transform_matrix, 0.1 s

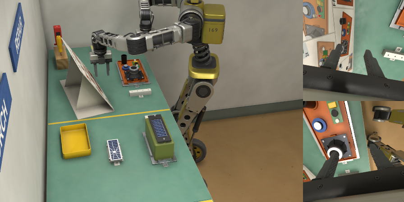R 298 -36 163, 0 0 -100, -94 -33 0, 70. L 500 219 132, -1 0 -100, -95 -31 1, 50. Base. Camera 63 1925 1090, 8 -83 -54, -99 -11 1
right matrix: 0.328 -0.945 0.000 0.298 -0.945 -0.328 0.000 -0.036 0.000 0.000 -1.000 0.163; gripper: 0.070
left matrix: 0.315 -0.949 -0.010 0.500 -0.949 -0.315 -0.002 0.219 -0.001 0.010 -1.000 0.132; gripper: 0.050
base: 0.000 0.000 0.000

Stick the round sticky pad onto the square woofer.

right matrix: 0.327 -0.945 -0.004 0.289 -0.945 -0.327 -0.004 -0.045 0.003 0.005 -1.000 0.171
left matrix: 0.315 -0.949 -0.010 0.500 -0.949 -0.315 -0.001 0.219 -0.002 0.010 -1.000 0.131
